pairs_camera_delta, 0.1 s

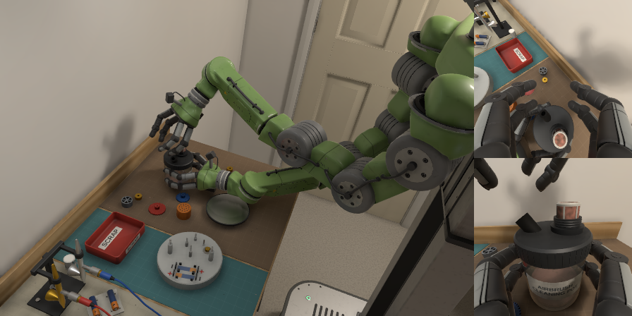R -191 30 1213, -93 -22 30, 38 -53 76, 73, tips 18 -44 146, 18 45 147, -18 46 146, -18 -45 146. L -213 -45 1114, -65 74 18, -50 -59 64, 52, tips 18 34 146, 18 -34 147, -18 -34 147, -18 34 147. Base. Camera 828, 12 -79 -60

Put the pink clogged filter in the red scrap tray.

R: position x=+0 y=+1 z=+0 rotation rx=-0.1 ry=+0.1 rz=-0.1 grip=-15 thumb thumb_x=+0 thumb_y=+30 thumb_z=-6 index index_x=+0 index_y=-46 index_z=-13 middle middle_x=+0 middle_y=-46 middle_z=-12 ring ring_x=+0 ring_y=+45 ring_z=-14 | L: position x=+31 y=-17 z=+26 rotation rx=+0.4 ry=-0.9 rz=-2.1 grip=+1 thumb thumb_x=+0 thumb_y=+1 thumb_z=+0 index index_x=+0 index_y=+0 index_z=+0 middle middle_x=+0 middle_y=+0 middle_z=+0 ring ring_x=+0 ring_y=+0 ring_z=-1 | base forward=+0 left=+0 turn_left=+0.0
